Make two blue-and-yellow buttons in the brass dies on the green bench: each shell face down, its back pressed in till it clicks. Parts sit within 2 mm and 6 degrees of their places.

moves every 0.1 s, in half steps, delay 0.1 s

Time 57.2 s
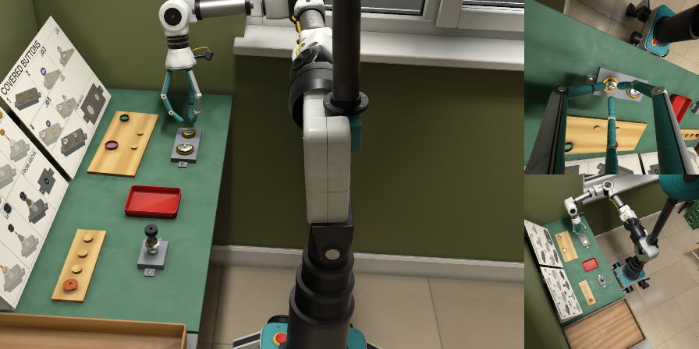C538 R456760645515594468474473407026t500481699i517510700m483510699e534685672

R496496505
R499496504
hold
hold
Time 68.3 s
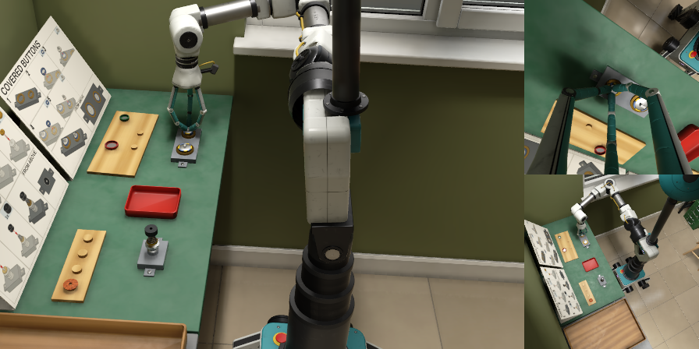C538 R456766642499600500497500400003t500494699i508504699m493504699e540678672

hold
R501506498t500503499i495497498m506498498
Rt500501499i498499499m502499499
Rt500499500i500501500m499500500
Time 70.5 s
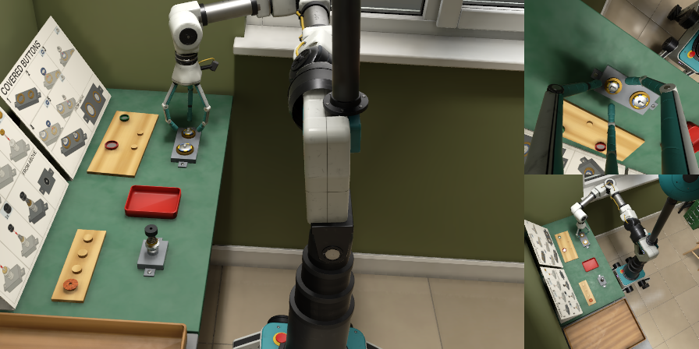C538 R456762642499600500496500400061t500469700i535519700m466520701e540678672

R516418471
R520422464i499500500
R523426461
R522430460
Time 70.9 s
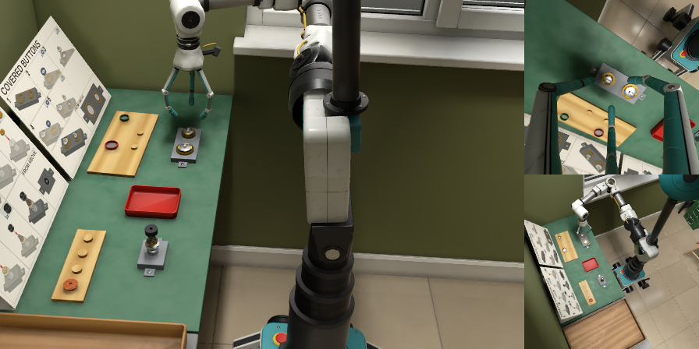C538 R459747638499600500496500400071t500459700i536521699m464521700e542675672

R518440466
R514456473
R509472482
hold
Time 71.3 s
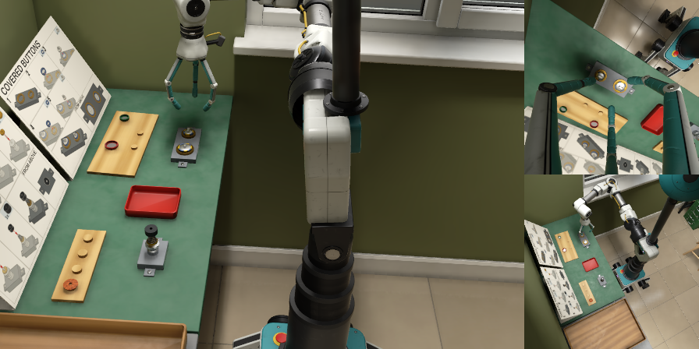C538 R461739633499600501496500400070t500459700i536521700m464521700e541676672

R504492495
hold
hold
hold
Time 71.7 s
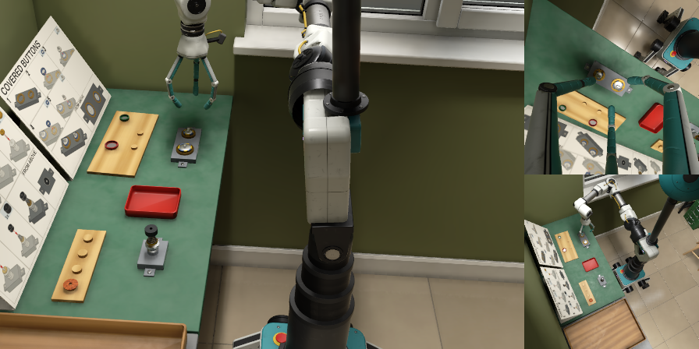C538 R462737632499600500497500400070t500459700i536521700m464521700e541676672

hold
hold
hold
hold
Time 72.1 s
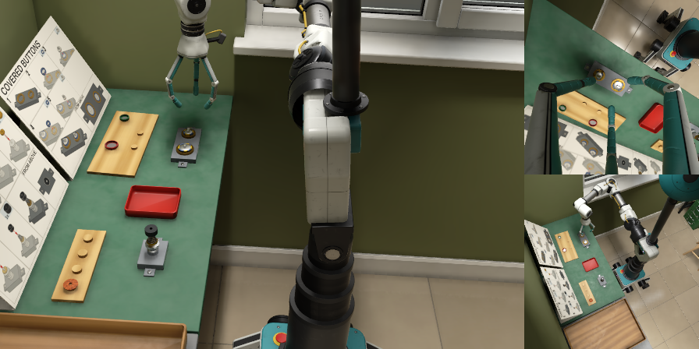C538 R462737632499600500496500400070t500459700i536521700m464521700e541676672

hold
hold
hold
hold
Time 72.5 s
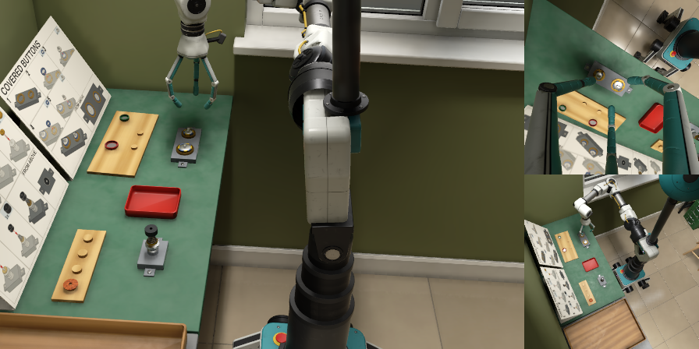C538 R462737632499600500496500400070t500459700i536521700m464521700e541676672

done
